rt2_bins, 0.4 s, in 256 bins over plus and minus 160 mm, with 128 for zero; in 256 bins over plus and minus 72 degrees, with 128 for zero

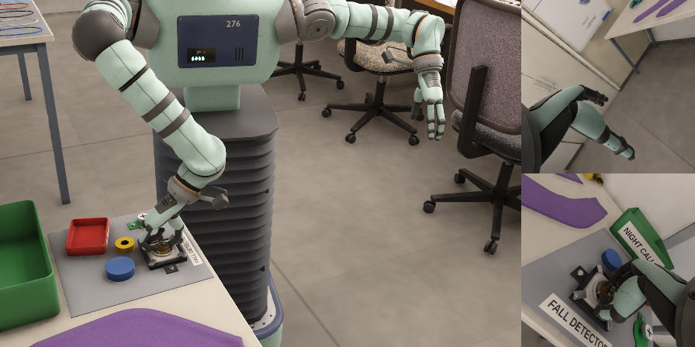R 510 -167 12, 0 0 -100, 26 -97 0, 10, tips 14 23 90, 15 54 90, 5 37 59. L 381 411 180, 0 0 -100, -100 0 0, 81, tips 13 10 103, 18 -89 104, 3 -89 105. Base. Camera 1423 -189 718, -84 20 -51, 21 98 4

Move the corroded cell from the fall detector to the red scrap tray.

0 128 128 135 128 128 128 255 128 129 128 128 127 128 128 128 127 128 128 128 128 128 128 0 128 128 128 128 128 128 128 128 128 128 128 128
